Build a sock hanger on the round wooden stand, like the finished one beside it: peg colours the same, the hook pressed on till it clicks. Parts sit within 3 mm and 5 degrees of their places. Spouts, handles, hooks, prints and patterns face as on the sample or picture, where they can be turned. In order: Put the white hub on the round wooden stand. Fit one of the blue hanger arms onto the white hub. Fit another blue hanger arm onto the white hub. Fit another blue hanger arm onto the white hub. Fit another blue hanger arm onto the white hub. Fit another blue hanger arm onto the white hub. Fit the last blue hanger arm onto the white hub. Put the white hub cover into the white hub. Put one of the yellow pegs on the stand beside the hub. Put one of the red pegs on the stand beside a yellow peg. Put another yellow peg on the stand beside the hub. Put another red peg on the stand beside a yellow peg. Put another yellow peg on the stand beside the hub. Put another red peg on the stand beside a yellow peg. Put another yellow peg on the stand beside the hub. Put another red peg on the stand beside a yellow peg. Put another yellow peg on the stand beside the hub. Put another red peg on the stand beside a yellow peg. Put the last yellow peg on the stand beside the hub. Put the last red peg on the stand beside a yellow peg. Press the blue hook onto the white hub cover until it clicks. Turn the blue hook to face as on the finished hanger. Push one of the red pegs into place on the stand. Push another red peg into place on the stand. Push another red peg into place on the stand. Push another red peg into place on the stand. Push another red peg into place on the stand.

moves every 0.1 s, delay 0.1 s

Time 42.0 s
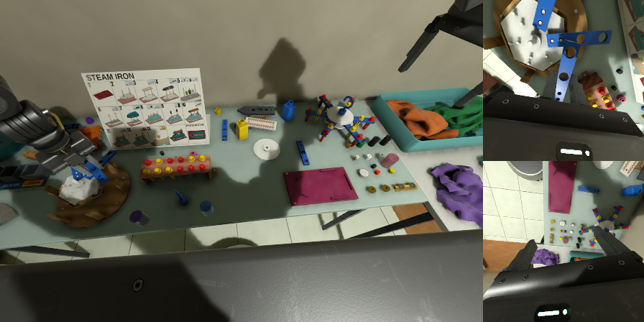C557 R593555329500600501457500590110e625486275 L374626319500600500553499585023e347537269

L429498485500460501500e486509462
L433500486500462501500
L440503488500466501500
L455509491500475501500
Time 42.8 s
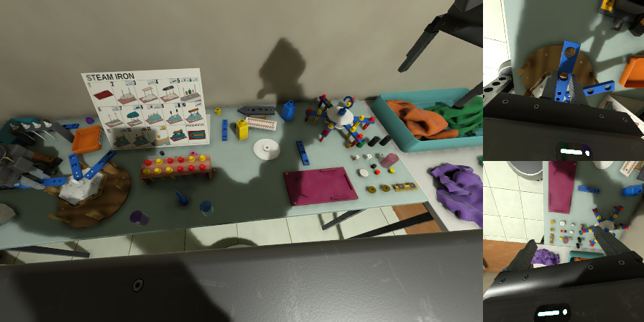C557 R593556329500600501457500590110e625486275 L340633312500600500489500599023e341544255

L500507500
L501502500
hold
L500500500
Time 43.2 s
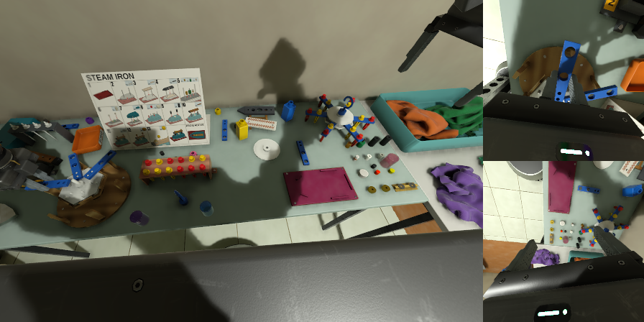C557 R593556329500600501457500590110e625486275 L340634312499600500489500599023e341545255

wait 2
L500504500500501499500
L500508501
L500511501
L500510501
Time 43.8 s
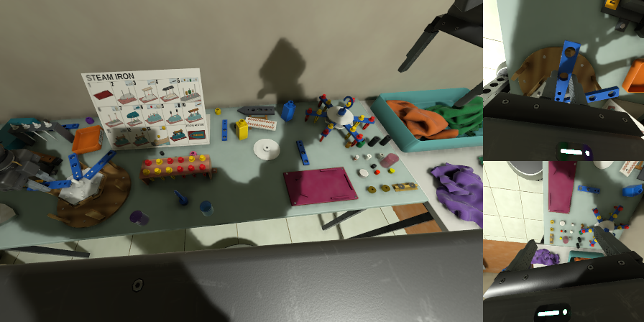C557 R593556329500600501457500590110e625486275 L340637312500600500490500600023e342545256

L500507500
hold
hold
L500500499500500500521
hold
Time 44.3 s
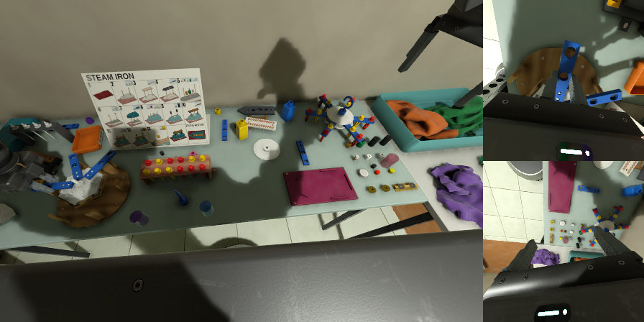C557 R593556329500600501457500590110e625486275 L340639312500600500490500600023e342546256

L500500500
hold
hold
hold
